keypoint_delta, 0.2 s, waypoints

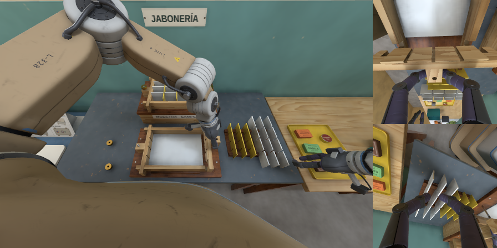R 429 471 140, -12 94 32, -94 0 -35, 16, tips 0 -16 146, 0 16 147. L 119 471 226, 32 95 -1, 0 1 100, 23, tips 0 19 145, 0 -20 146. Base. Head 15 57. Camera 603, 0 84 54, 100 0 0

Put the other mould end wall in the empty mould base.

R500500500496500499504500502t500500500i500500500 L499503500499499485499500514t500475488i500536481
